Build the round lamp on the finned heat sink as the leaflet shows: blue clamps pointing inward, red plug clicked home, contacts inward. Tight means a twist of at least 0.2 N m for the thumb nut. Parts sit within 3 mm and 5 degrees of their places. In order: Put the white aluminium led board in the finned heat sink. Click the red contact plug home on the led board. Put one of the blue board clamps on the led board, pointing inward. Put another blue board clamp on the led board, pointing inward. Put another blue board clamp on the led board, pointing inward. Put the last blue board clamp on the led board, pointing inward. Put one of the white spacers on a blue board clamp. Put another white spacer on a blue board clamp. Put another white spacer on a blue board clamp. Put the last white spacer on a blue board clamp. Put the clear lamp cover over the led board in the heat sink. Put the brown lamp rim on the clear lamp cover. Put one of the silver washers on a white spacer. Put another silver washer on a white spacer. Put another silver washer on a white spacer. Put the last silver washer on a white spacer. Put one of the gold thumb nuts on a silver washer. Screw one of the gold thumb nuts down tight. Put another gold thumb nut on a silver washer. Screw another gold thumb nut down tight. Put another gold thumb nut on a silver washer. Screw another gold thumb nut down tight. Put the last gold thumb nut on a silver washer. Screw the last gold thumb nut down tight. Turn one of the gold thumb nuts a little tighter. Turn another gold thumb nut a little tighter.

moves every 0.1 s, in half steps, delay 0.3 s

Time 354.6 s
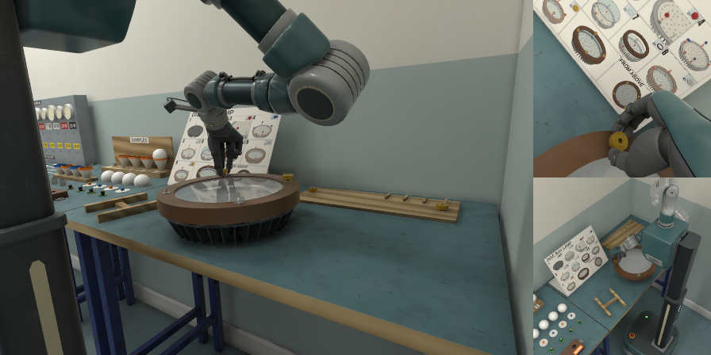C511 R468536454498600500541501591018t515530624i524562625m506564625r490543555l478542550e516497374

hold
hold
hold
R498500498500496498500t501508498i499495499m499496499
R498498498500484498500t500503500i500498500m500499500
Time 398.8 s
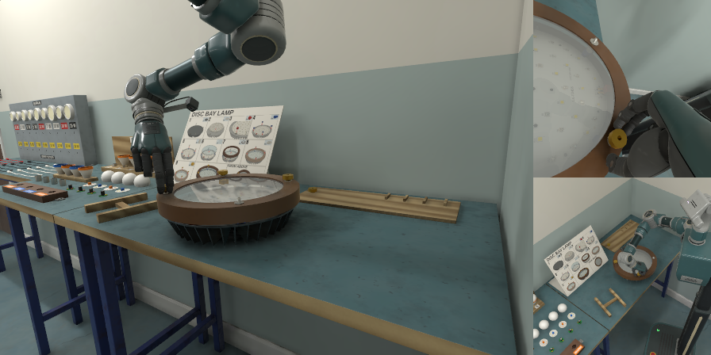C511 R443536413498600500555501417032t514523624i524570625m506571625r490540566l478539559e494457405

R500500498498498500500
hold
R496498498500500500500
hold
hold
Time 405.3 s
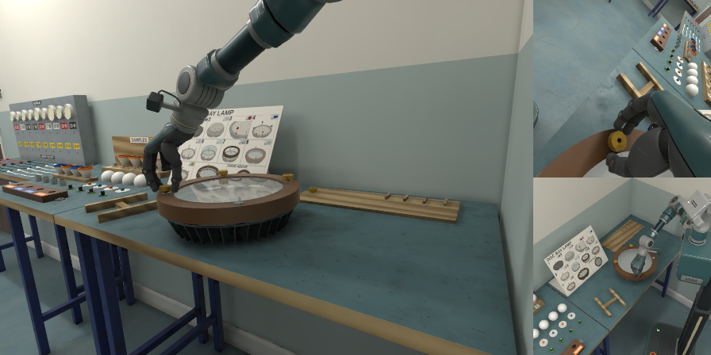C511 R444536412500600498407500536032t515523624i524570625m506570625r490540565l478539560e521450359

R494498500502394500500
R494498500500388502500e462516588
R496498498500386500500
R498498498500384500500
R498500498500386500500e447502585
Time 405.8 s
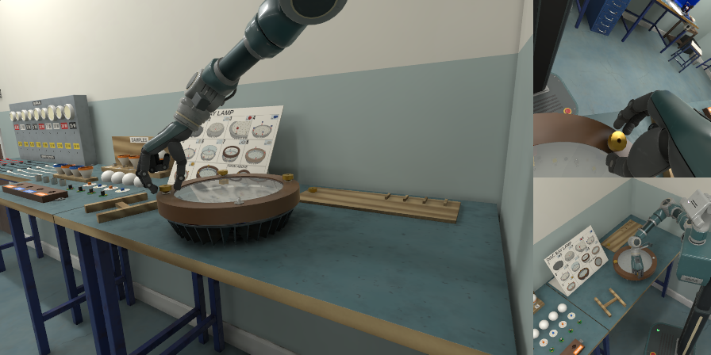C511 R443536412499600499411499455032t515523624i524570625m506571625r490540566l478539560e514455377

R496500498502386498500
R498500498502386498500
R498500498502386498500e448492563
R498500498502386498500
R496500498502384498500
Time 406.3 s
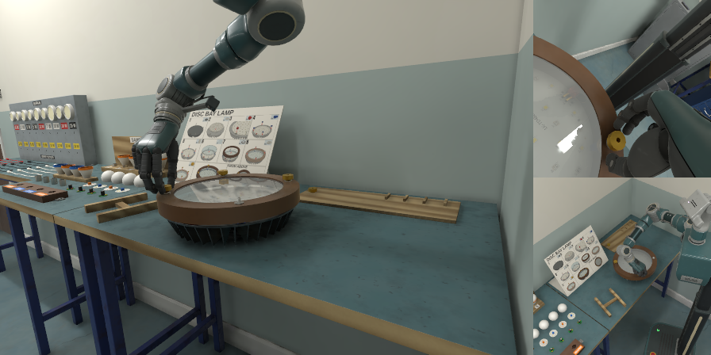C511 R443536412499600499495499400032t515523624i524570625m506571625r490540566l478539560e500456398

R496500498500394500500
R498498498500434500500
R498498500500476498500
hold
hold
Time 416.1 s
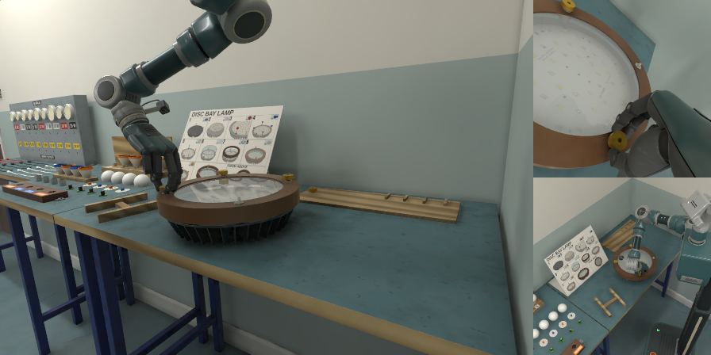C511 R444537412499600498582500443018t515530624i525563625m506563625r490540562l479540556e490451410

R498502498500584498500i499493498r500501497l500501498
R498502498500608498500t501508498i499494498m500494498l500501498
R498502498500616500500t501509498i499493498l500501498e549510447
R498502498500618500500t502510497m500494498r499501499l500501498
R498502498500618500500i499494498
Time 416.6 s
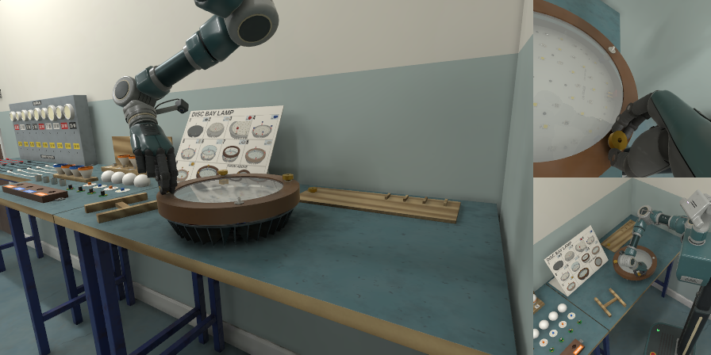C511 R444537412500600499538499407018t514530624i524563626m506563625r491541558l479540553e496454404

R498502498500616500500r499501499l500501499e557504419
R498502496500616500500
R498502496500616500500e554490407
R498502496502616500500t502511497i499495499r500502499
R498502496502608500500
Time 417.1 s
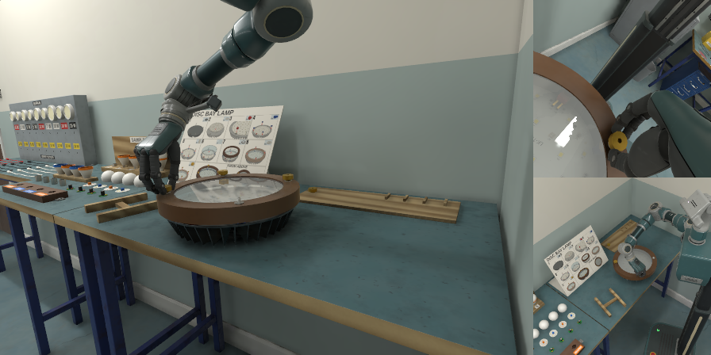C511 R444537412500600498436499423018t514529624i524562625m506563625r490542556l478542551e510455385

R498502496500596502500
R498502496500582502500e522482437
R498502496500570500500
R498502496500562498500
R498504496500558498500
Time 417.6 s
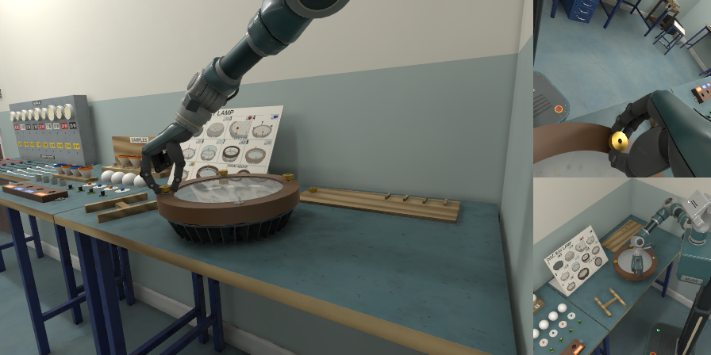C511 R444537412499600498400499507018t514529624i524562626m506563625r490543556l478542551e520451364

R496504496502554498500
R496502496502552500500
R496502496500552500500
R496504496500554498500
R496504496500554498500
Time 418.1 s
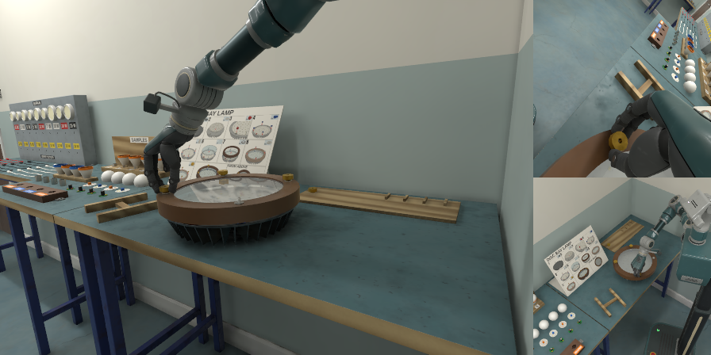C511 R443537412499600499420500561018t514530624i524562626m506563625r490543556l478542551e521451355

R496502496500554498500
R496502496500558498500
R496502496500562500500
R496502496500570500500
R496502498500580498500e471564512
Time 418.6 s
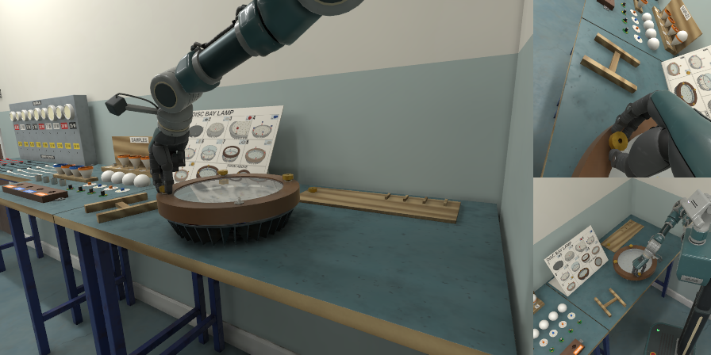C511 R443537412499600499456501590018t514530624i524562626m506563625r490543556l478542551e520459348

R494502498500590498500t504511498
R494502498500596498500
R494502498500596498500e432596532
R494502498498596498500
R494500498498574498500
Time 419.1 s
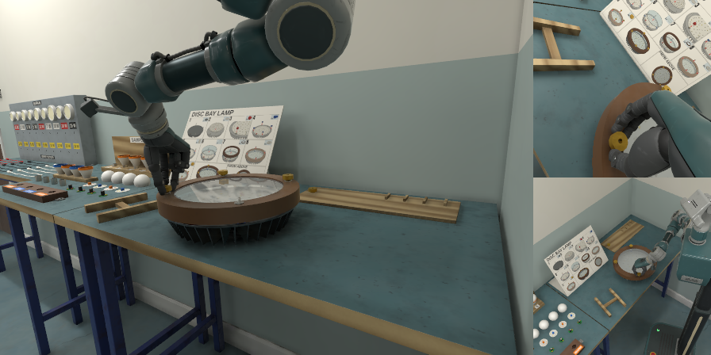C511 R443537412498600500530501596018t514530624i524562626m506563625r490543556l478542551e511477351

R494500496498536498500
hold
hold
hold
R496500498500496498500t501505499i499497499m500497499
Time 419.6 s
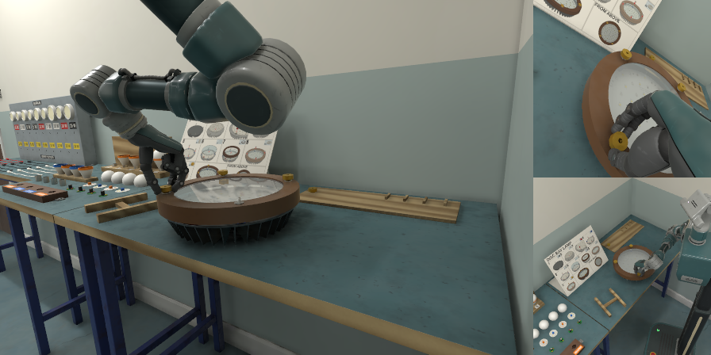C511 R443537412499600500573501568018t515530624i524562626m506564626r490543556l478542551e498492356

R496498498500486500500t499500500i500499500m500499500
R496498498498446500500t500499500i500501500m500501500
R498500498500406500500t500498500i500501500m500502500e582404473
R500500498500388500500t500498500i500502500m500502500
R500498498500386502500t500497500i500503500m500503500
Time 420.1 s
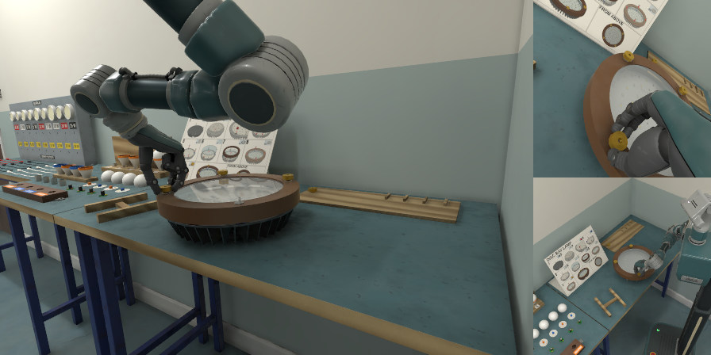C511 R443537412499600499560501580020t515529624i524563626m506565626r490543556l478542551e502487354

R498498498500392502500t500495500i500507500m500505500r500498504l500499503
R498498498500404502500t500496500i499506499
R498498500500416502500r500498507l501498506
R498498502502426502500r500500504l500499503
R500498502502436502500i500499500m500500499r500500504l500500503e511456523
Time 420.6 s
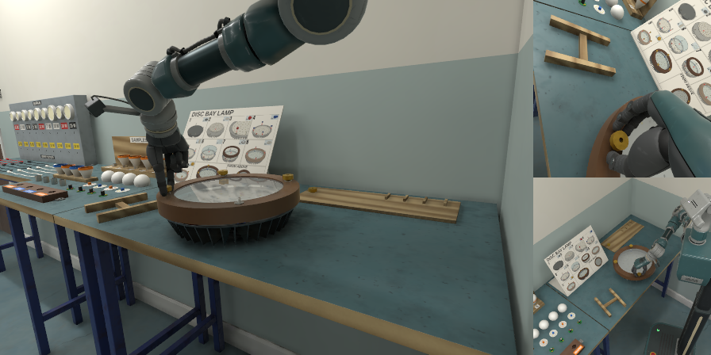C511 R443537411500600498466502594031t515524624i524570626m506570626r490542559l478541553e519461348

R500498500500442502500r500500502l500500502
R498498500500444500500r500500502
R496500500500446500500r500500502
R496500500500446500500l501500501
R498500500500444500500r500499501
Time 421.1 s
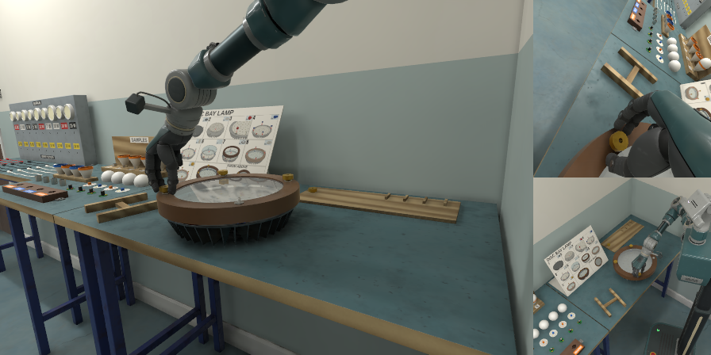C511 R443537412499600498419500559032t515523624i523570625m506570625r490541564l478540558e521451354

R496498498500434502500r500499501
R496498498500424502500l500499501
R494498500500410502500
R494498498500396500500e471516578
R494498500502386500500
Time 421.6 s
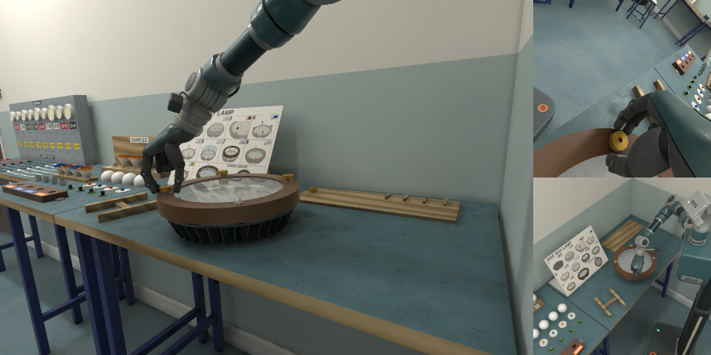C511 R444537412499600498400499505032t515523624i523570625m506570625r490540566l479540559e520450365

R496500500502384500500e454510593
R496500498500384500500
R498498498500384500500
R498498498500384498500e443498581
R498500498502384498500
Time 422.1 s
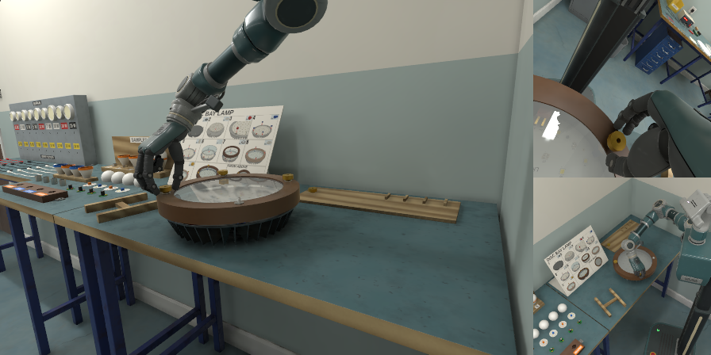C511 R443537412499600499444498417032t515523624i523570625m506570625r490540566l478539559e509453388

R496500498502382498500e444492565
R498500498502384498500
R498500498502384498500e451484549
R498500498500392498500
R496500498500432498500
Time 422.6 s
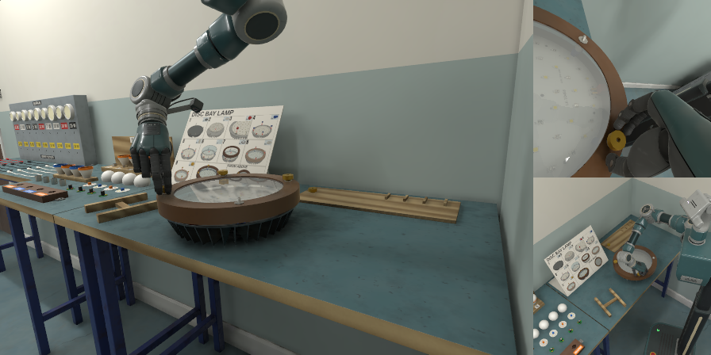C511 R443536412499600499546499411032t515523624i523570625m506570625r490540566l478539559e495452406

R496500498500476500500
hold
hold
R498500500t500503500i500498500m500498500
R500500500t500505500i500496500m500496500
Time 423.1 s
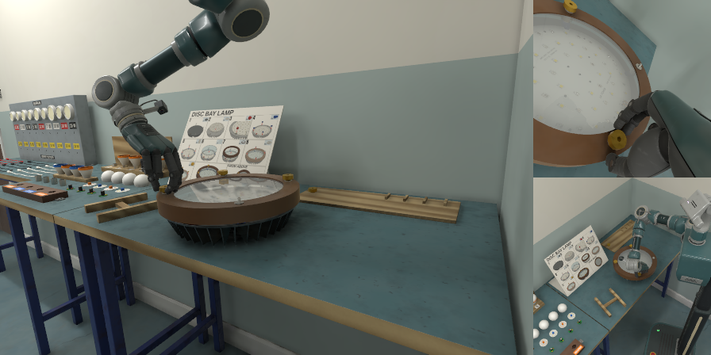C511 R443536412499600498584500446032t515523624i523570625m506570625r490540566l478539559e489450411

R500500500500504500500t500505500i500496500
R498500500500508500500t500505500i500496500m500496500
R498500498500518500500t500505500i500496500m500496500
R498500498500534498500t500504500i500496500m500496500
R498500498500568498500t500501500i500499500m501500500
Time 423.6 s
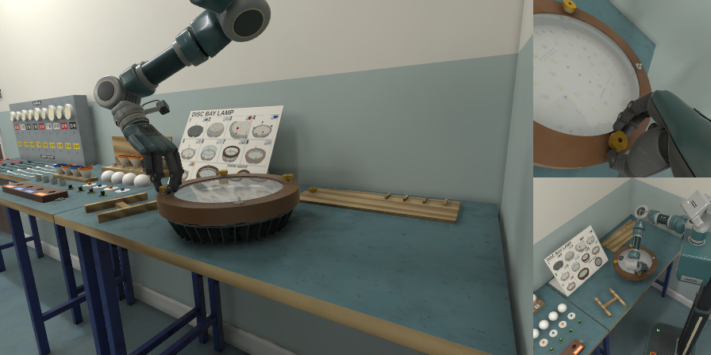C511 R444537412499600498582500443023t515528624i523566625m506566625r490540566l478539559e489450411

R498502498500598500500t501505498i500499499m500498499r500500499l501500499e538510464
R500502498500614500500t501509497i499497499m500496498r500500497l501500497
R500500498500616500500t502511497i499495499m499495498
R500500498500616500500i499495499r500500497
R498500498500616500500m500495498r500500497l501501497e559502426
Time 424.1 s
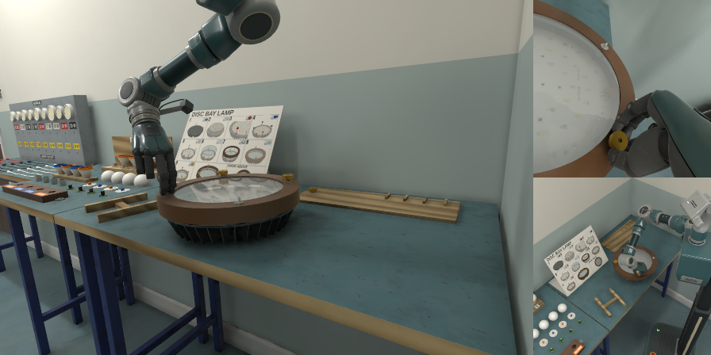C511 R444537412500600499527499404019t515530624i524564625m506565625r490540565l479539558e497453404

R498500496500616500500t502510497i499495498
R498500496500616500500r500500497e556492411
R498500496500616500500r500500497l500500498
R496500498500612500500
R496500498502600500500i499495499m500495499r500501497l500500498
